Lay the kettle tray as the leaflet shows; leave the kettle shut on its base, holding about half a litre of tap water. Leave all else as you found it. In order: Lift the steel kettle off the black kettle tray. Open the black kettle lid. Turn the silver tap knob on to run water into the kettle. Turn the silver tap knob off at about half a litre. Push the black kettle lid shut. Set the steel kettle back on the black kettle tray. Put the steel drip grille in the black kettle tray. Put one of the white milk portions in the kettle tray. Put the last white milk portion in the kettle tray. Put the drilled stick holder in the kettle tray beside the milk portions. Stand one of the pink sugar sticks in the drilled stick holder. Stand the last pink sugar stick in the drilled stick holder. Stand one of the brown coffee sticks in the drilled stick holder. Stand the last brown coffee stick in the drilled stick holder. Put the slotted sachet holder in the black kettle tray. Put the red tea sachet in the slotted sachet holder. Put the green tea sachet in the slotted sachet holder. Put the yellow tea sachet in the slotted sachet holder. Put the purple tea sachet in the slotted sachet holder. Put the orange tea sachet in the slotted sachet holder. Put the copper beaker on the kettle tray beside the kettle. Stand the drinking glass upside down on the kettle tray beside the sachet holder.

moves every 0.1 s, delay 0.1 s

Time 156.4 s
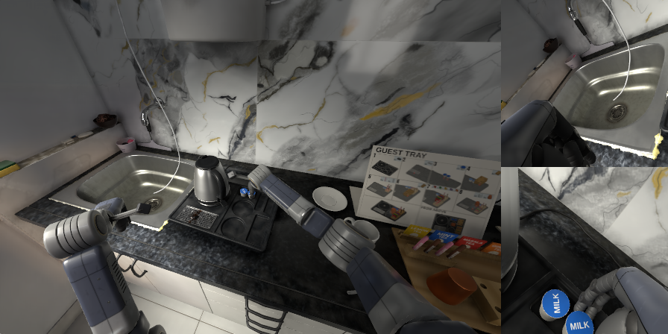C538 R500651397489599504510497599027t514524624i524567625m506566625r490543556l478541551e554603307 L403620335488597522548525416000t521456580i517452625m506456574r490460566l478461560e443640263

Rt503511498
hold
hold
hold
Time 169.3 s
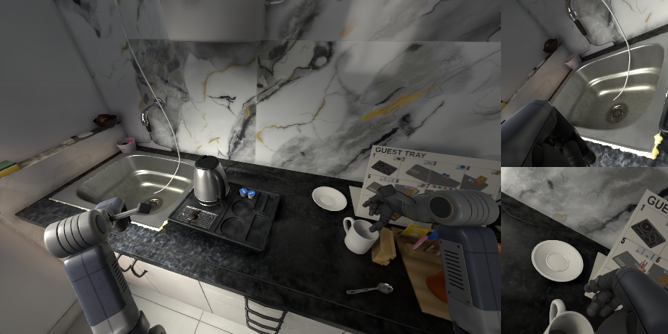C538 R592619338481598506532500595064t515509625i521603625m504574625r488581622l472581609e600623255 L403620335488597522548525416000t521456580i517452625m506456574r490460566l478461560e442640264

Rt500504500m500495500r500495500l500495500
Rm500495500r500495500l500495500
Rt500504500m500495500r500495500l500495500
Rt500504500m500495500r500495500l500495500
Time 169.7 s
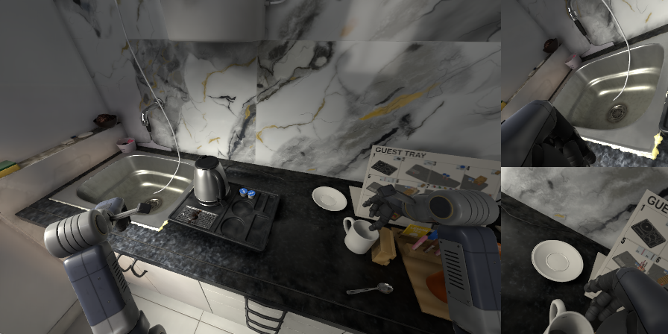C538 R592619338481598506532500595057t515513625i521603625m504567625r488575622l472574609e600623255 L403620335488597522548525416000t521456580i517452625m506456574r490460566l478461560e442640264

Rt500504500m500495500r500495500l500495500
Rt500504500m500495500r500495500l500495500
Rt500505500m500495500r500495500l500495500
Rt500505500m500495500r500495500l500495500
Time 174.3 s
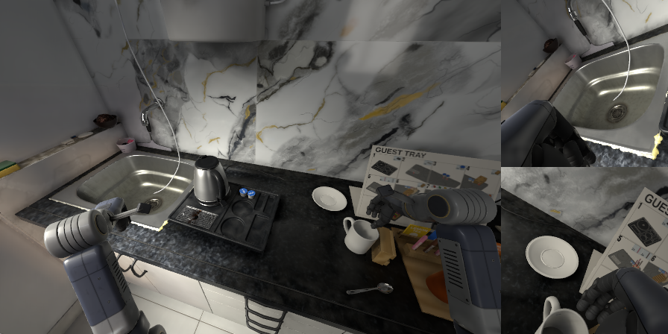C538 R595620338487599504534501594041t515519625i521576626m504574626r487575622l471576610e601623255 L403620335488597522548525416000t521456580i517452625m506456574r490460566l478461560e442640264

R508505498498502494500t500474498i500521499m500525500r500526500l500522493
R508506498498502495500t500474493i500524493m500526496r501523496l500523488
R507507498497502495500m500519495r500516495l501516490
R507508498497502494500m500511496r500511495l501508494
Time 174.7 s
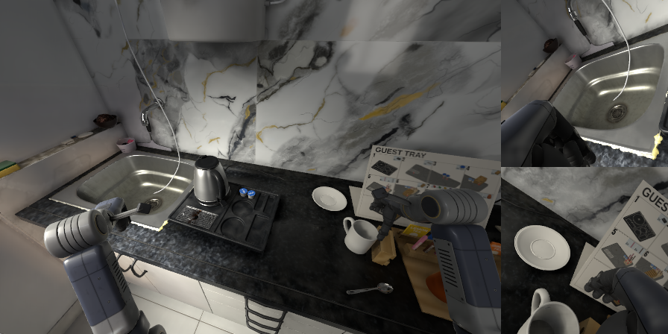C538 R599622338495600501536501593096t515485621i521607622m504607624r488607620l471607600e601622255 L403620335488597522548525416000t521456580i517452625m506456574r490460566l478461560e442640264

R507508498498502494500
R507508498498502494500i500501500l500503498
R508508498498502494500
R508509499498502495500
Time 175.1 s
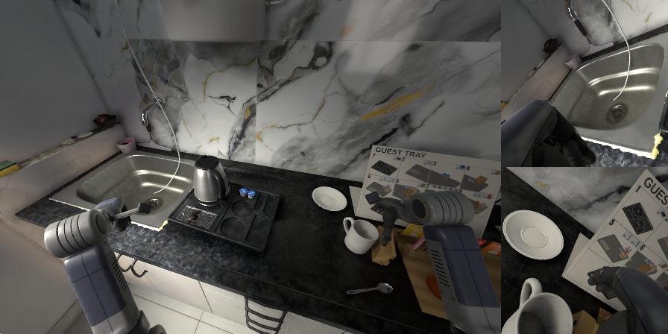C538 R602626337504600497539501592096t515480618i521614619m504614621r487615617l472610598e601623254 L403620335488597522548525416000t521456580i517452625m506456574r490460566l478461560e442640264

R508509499498502495500
R507509498498502494500
R507508498498502494500
R507507498498502494500l500499500
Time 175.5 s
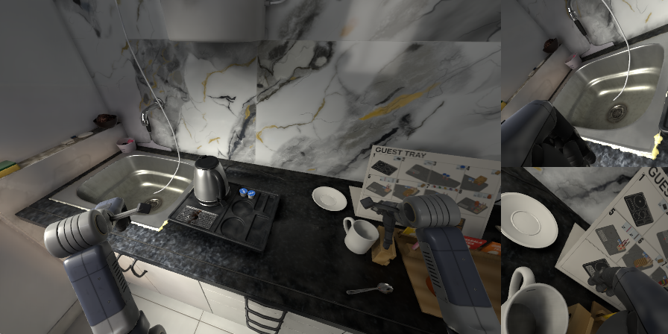C538 R606630337512599494542501591096t515480618i521614620m504614621r487615617l472612597e600623253 L403620335488597522548525416000t521456580i517452625m506456574r490460566l478461560e442640264

R507506498498502494500
R505506499498502495500
R502505499498501496500l500501500e502498501
R499504499499501497500l500500501e502498500
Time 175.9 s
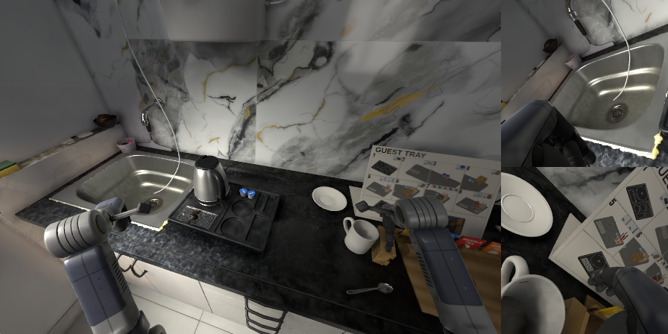C538 R609633336519598490545500589096t515480618i521614620m504614621r487615617l472611597e600624252 L403620335488597522548525416000t521456580i517452625m506456574r490460566l478461560e442640264

R499502499l500500501
R499501499500500500500
hold
hold
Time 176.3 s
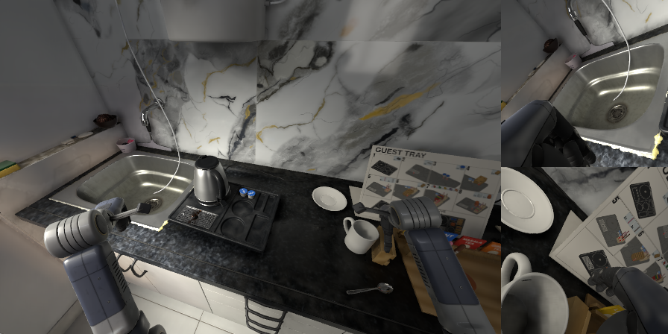C538 R609635336521597489545500589096t515480618i521614620m504614621r487615617l472610598e600624252 L403620335488597522548525416000t521456580i517452625m506456574r490460566l478461560e442640264

R500506497500501500500
R502513495500502500500
R503516495500502500500
R503515496
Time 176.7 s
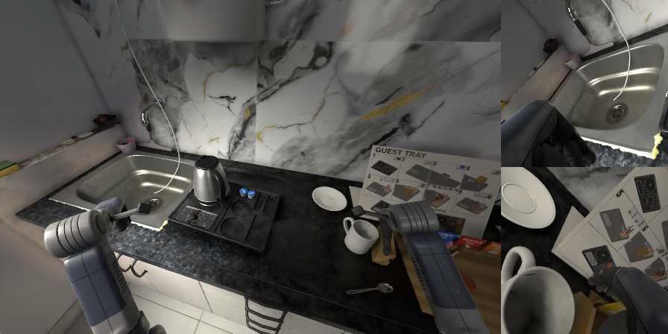C538 R610638335521597489547500588096t515480618i521614620m504614621r487615617l472610598e599625251 L403620335488597521548525416000t521456580i517452625m506456574r490460566l478461560e442640263

R502513497
R502510498
R501507499
R501504498
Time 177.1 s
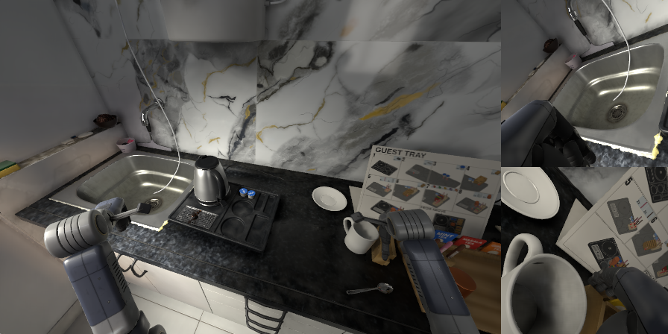C538 R611644335521597489547500588096t515480618i521614620m504614621r487615617l472610598e595628248 L403620335488597522548525416000t521456580i517452625m506456574r490460566l478461560e442640264

hold
hold
hold
Rt500504503i500495503m500494503r500496503l500491506
hold
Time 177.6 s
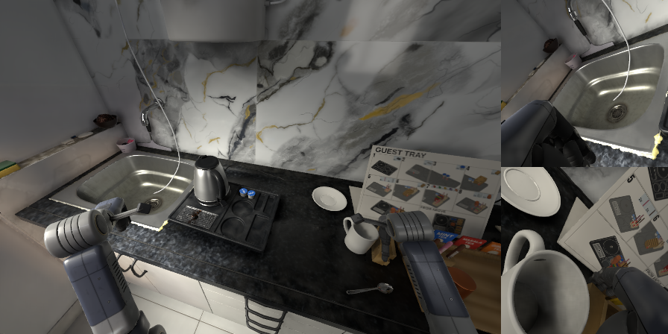C538 R611645334521597489547500588096t515480618i521613620m504614621r487615617l472610599e595629247 L403620335488597522548525416000t521456580i517452625m506456574r490460566l478461560e442640264

Rt500505503i500494503m500495503r500495503
Rt500506503i500498501m500495502r500494503l500496502
Rt500504502m500495501r500494502l500496502
Rt501502501m500495501r500494501
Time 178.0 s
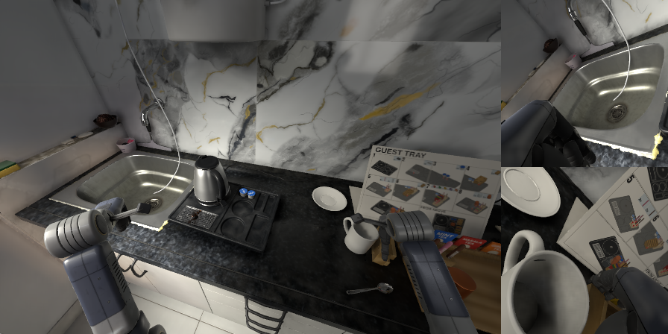C538 R611645334521597489547500588096t514484621i521610622m504606625r487608621l472600605e595629247 L403620335488597522548525416000t521456580i517452625m506456574r490460566l478461560e442640264

Rt501505502i500498501m500499500r500495500l500502499
Rt501516505i500492503m500497501
Rt501528506i499487504m500494501r500497501
Rt501535506i499483505m500491501r500495501
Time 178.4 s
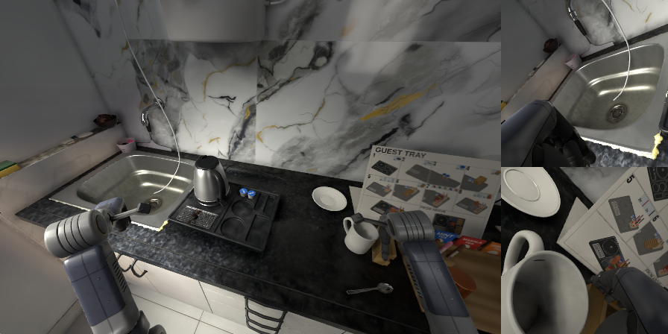C538 R611644334521597488547500588096t514484622i521609623m504605625r487604621l472600604e595628247 L403620335488597522548525416000t521456580i517452625m506456574r490460566l478461560e442640264

hold
R500501500t502531505m500490501
Ri500483505r500494501
hold
R500500500
R500496500
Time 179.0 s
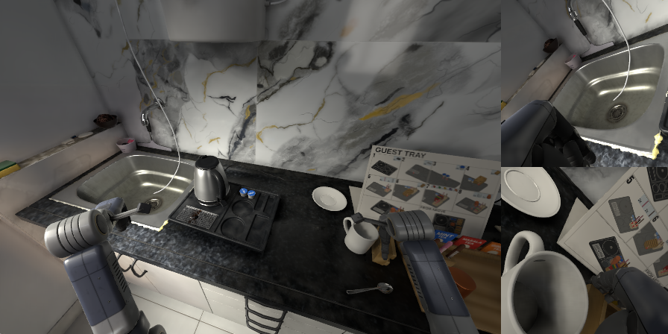C538 R611644335521597488547500588096t514487623i521609623m504605626r487603621l472601604e595628247 L403620336488597522548525416000t521456580i517452625m506456574r490460566l478461560e442640264

R500492499
R500487499
R500481499t500530504i500486503r501494501
R500473499e514487510
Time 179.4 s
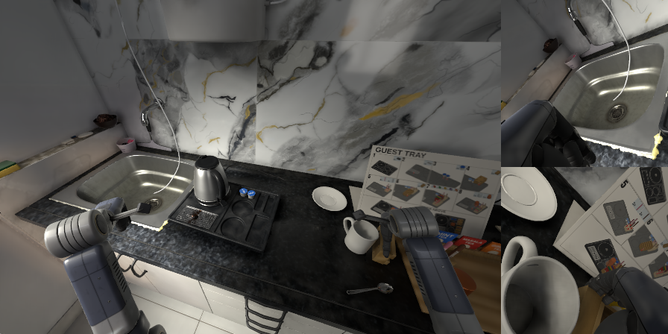C538 R611640334521597488547501588096t514491624i521604625m504603626r487601622l472601604e597627248 L403620335488597521548525416000t521456580i517452625m506456574r490460566l478461560e442640264

R500464499t502525500i500487502m500491499r500498500l500496502e518482515
R500452499t501514499i500490502m500493499r500499500l500494503e521476521
R497446499501500500500t502524492i500476497m500474497r500499500l500491504e521472524
R495455499502500501500t499509498i500508497m500497500r500498499l500499500e515476520
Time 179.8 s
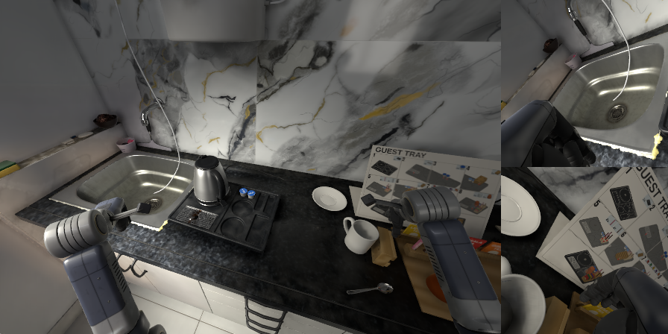C538 R611622334521597489547500588046t516526626i521585628m504589625r488597622l472596607e604620255 L403620335488597521548525416000t521456580i517452625m506456574r490460566l478461560e442640264

R496477499t499502499i500513497m500496500r500498499l500496502
Rt499495502i500507499m500496500r500497499l500494501
Rt500498501i500497500m500495500r500495500l500490502
R500499499i500495500m500495500r500495500
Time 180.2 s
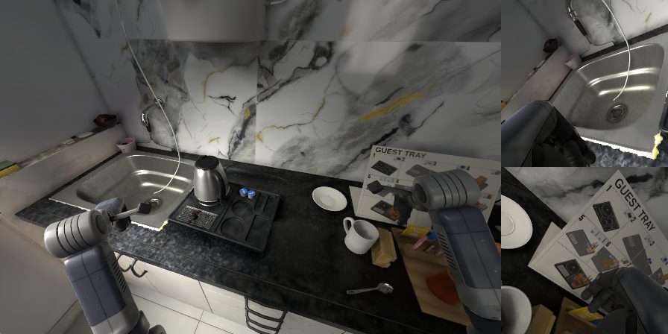C538 R610614334520598490547499588035t515533624i521588625m504577625r488593621l472588609e608613260 L403620335488597522548525416000t521456580i517452625m506456574r490460566l478461560e442640263

Rt500501500i500495500m500495500r500494500l500495500
R499499499t500503500r500495500l500495500
Ri500495500m500495500r500495500l500496500
Rt500503500i500495500m500495500r500495500l500495500
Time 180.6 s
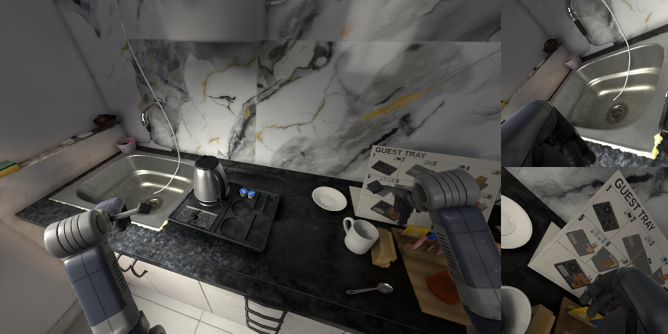C538 R610614335520598490547499588028t515534625i521582625m504572625r488586621l472580609e608613260 L403620335488597522548525416000t521456580i517452625m506456574r490460566l478461560e442640263

Rt500503500i500495500m500495500r499495500l500495500
Rt500503500i500495500m500495500r499495500l500495500
Rt500504500i500495500m500495500r500495500l500495500
Rt500504500i500495500m500495500r500495500l500495500
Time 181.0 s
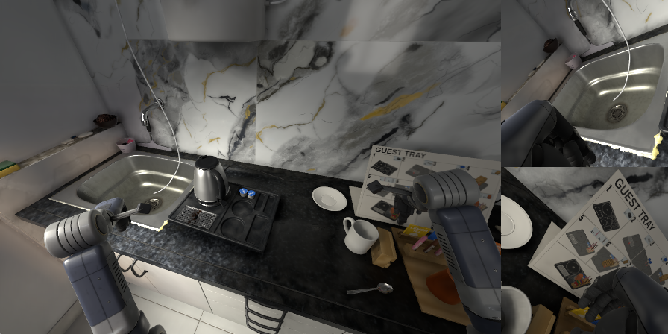C538 R610614335520598490547499588018t515538625i521576625m504566625r487580621l472574609e608613260 L403620335488597522548525416000t521456580i517452625m506456574r490460566l478461560e442640263

Rt500504500i500495500m500495500r500495500l500495500
Rt500504500i500495500m500495500r500495500l500495500
Ri500495500m500495500r500495500l500495500
Ri500495500m500495500r500495500l501494500
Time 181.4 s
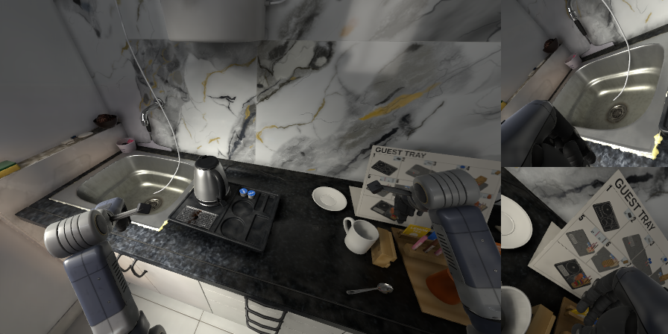C538 R610614334520598490547499588007t515542625i521569626m504559625r487573621l472568609e608613260 L403620335488597522548525416000t521456580i517452625m506456574r490460566l478461560e442640263

Ri500494500m500495500r500495500l501494500
Ri500494500m500495500r500495500l500494500
Ri500494500m500495500r500495500l500495500
Ri500494500r500495500l500495500
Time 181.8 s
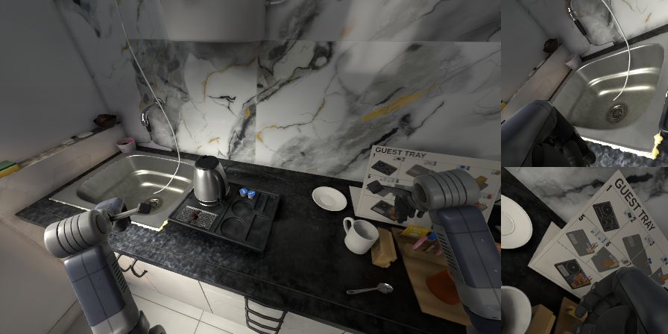C538 R610614335520598490547499588000t515543625i521562626m504553626r487567621l472560609e608613260 L403620335488597522548525416000t521456580i517452625m506456574r490460566l478461560e442640263

Ri500494500r500495500l500494500
Ri500494500r500495500l500495500
Ri500494500r500495500
Rt500500499i500497500
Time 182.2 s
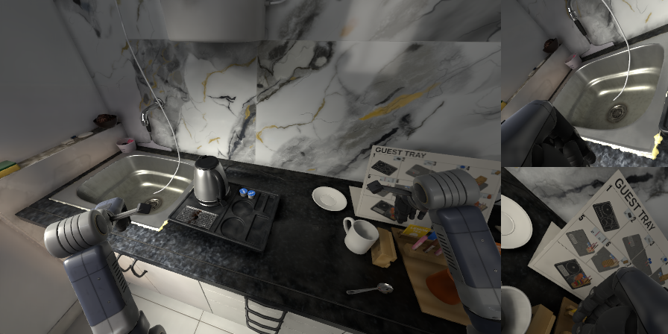C538 R610614335520598490547499588000t515543625i521555626m504551626r487560622l472554609e608613260 L403620335488597522548525416000t521456580i517452625m506456574r490460566l478461560e442640263

Rt499491501i501509502m500506501r500496498
Rt499473503i502524503m500519504r502485487l504494495
Rt501465502i502538501m501538503r503481468l509483479
Rt502463499i501535498m502545499r502485457l508484461
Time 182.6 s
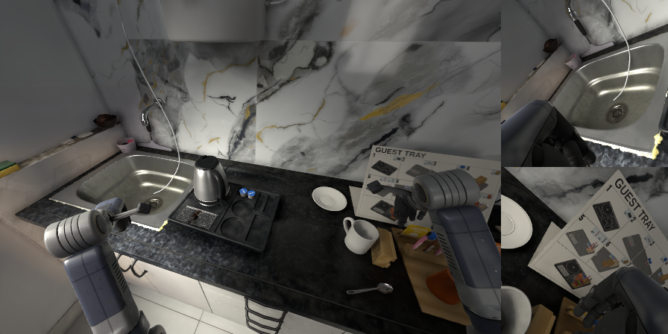C538 R610614335520598490547499588028t514525628i522571629m504564629r489547612l475548606e608613260 L403620335488597522548525416000t521456580i517452625m506456574r490460566l478461560e442640263

Rt501471496i501522497m502531497r500499464l501495462
Rt499481496i501515496r500503480l498504475
Rm500507498l499504490
Rr500500497
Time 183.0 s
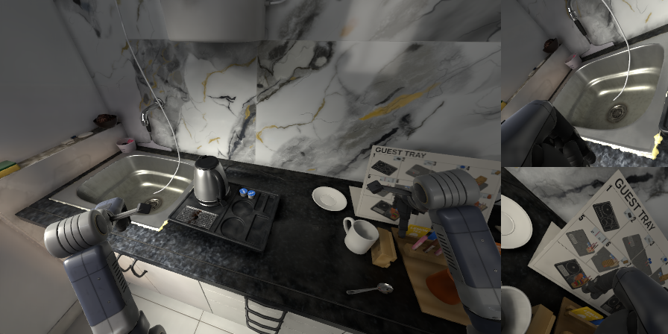C538 R610614335520597490547499588096t515490624i524603625m506602627r490540569l479539562e608613260 L403620335488597522548525416000t521456580i517452625m506456574r490460566l478461560e442640263

R500499499500499500500t500510501i500493501m500496499r500500498l500500498
R501497499501495499500i500488501m500489499
R503497499502491498500t500513500i500487500m500489499
R505501499502486497500t500511500i500490500m500488500
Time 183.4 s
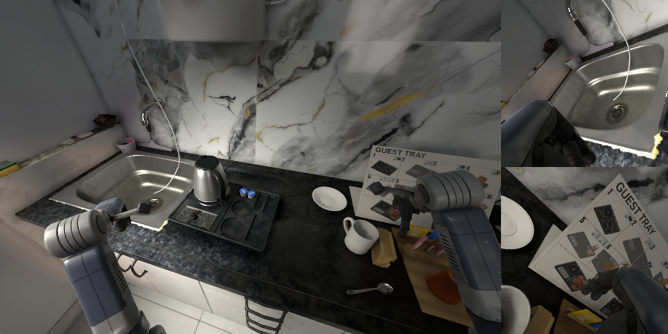C538 R610613335521597492543498590082t515498625i524595626m506597625r490540566l478539560e608613259 L403620335488597521548525416000t521456580i517452625m506456574r490460566l478461560e442640263

R506506499502482497500t500512500i500489500m500487500
R506508500502481497500t500507500i500495500m500489500
R506508500503482497500t500505500i500496500m500495500
R505508499503482497500t500502500i500499500
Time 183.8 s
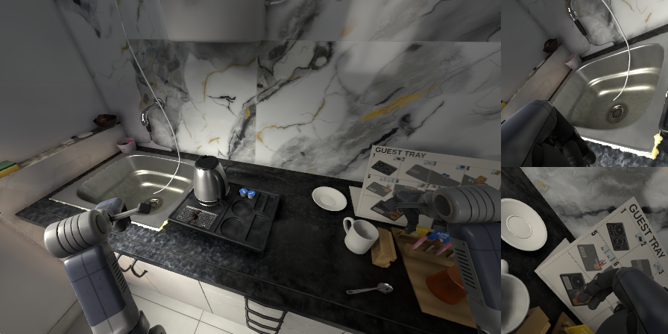C538 R613616335527596501518494598058t515511624i524584626m506582625r490540566l478539560e607617252 L403620335488597522548525416000t521456580i517452625m506456574r490460566l478461560e442640264

R505508499502482497500t500510499i500494499m500496499r500500498l501500499e497506482
R505508498502482496500t500501500i500499500m500499500r500499500l501500500
R504508496503481496500i500499500r500500501
R502508495503481497500r500500501
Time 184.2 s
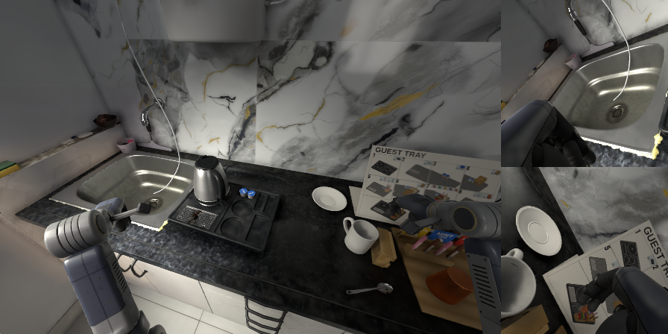C538 R616620336530595512490490599050t515516624i524581625m506580625r490540566l479539559e605620244 L403620335488597521548525416000t521456580i517452625m506456574r490460566l478461560e442640264

R501508494502482497500
R500508493502482497500
R499508492502481497500
R497508490502481497500
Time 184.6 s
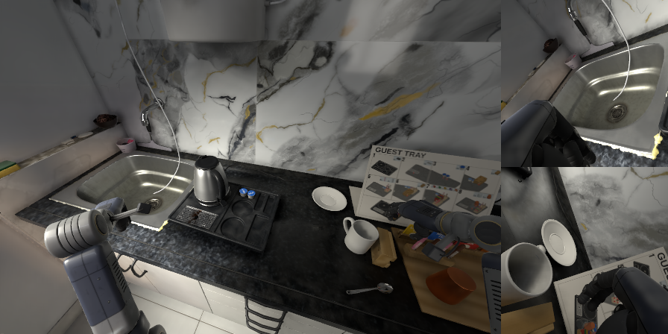C538 R616623334529593524462488592053t515513624i524581625m506581625r490540566l479539560e602623238 L403620335488597522548525416000t521456580i517452625m506456574r490460566l478461560e442640264

R496508488502482497500
R495508487502482497500e496502489
R493509486502481497500e496502489
R492508485502481497500e492506495
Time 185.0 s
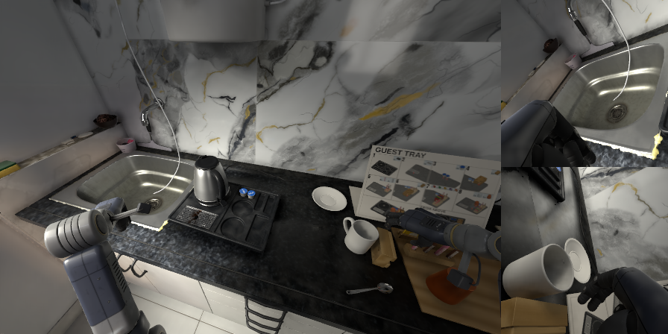C538 R614627329525590535438487577053t515513624i524581625m506581625r490540566l479539560e600625234 L403620335488597522548525416000t521456580i517452625m506456574r490460566l478461560e442640264

R492508484502481497500e487511503
R491508484502482497500e486512507
R491508485502482496500e490508503
R491508485502481496500
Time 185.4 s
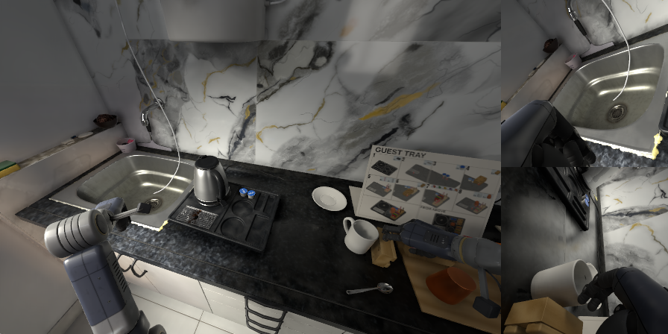C538 R611631323518588544418488557053t515513624i524581625m506581625r490540566l479539560e595628233 L403620335488597521548525416000t521456580i517452625m506456574r490460566l478461560e442640264

R492509485501483497500
R494511488501487498500
R497510492500492499500
R498505497
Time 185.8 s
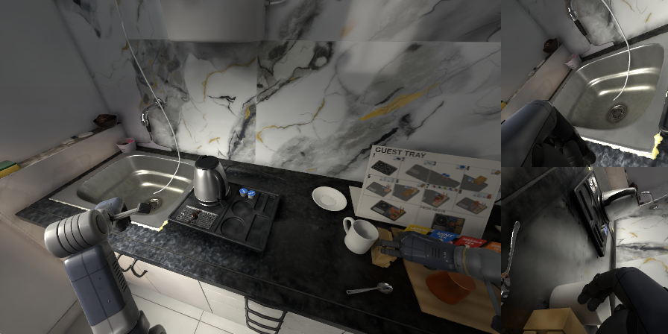C538 R608635318511586550407491536053t515513624i524581625m506581625r490540566l479539560e592630232 L403620336488597522548525416000t521456580i517452625m506456574r490460566l478461560e442640264

R499501499500499500500
hold
hold
R500504502
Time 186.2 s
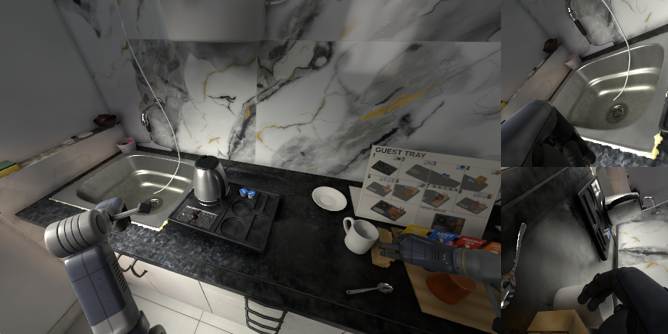C538 R607636318510586550407491535053t515513624i524581625m506581625r490540566l479539560e592630232 L403620335488597521548525416000t521456580i517452625m506456574r490460566l478461560e442640264

R501508505500499500500
R501511507
R501512507
R501511506
